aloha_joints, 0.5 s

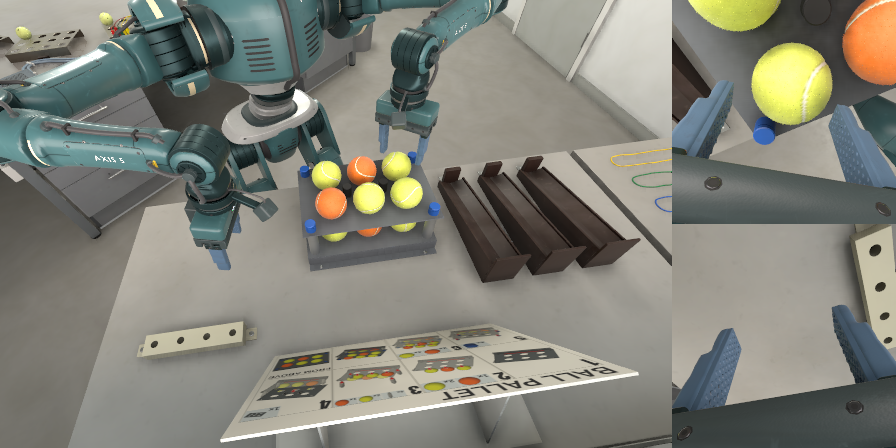R joints 102 62 -104 113 93 -93 -3, 399 -303 161, -8 -11 -99, 80 -60 0, 70. L joints 96 34 -94 111 94 -87 9, 407 99 174, 0 0 -100, -92 -39 0, 73. Torso joints 391. Base. Camera 791 -307 626, -53 31 -79, 57 82 -6
[1.680, 0.595, -1.645, 1.935, 1.646, -1.525, 0.163, 0.66, 1.784, 1.088, -1.823, 1.976, 1.625, -1.616, -0.050, 0.64, 0.391, 0.000, 0.000, 0.000]

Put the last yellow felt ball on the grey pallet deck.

[1.773, 0.819, -1.602, 1.900, 1.735, -1.633, -0.087, 0.82, 1.782, 1.088, -1.823, 1.976, 1.624, -1.615, -0.050, 0.64, 0.391, 0.000, 0.000, 0.000]
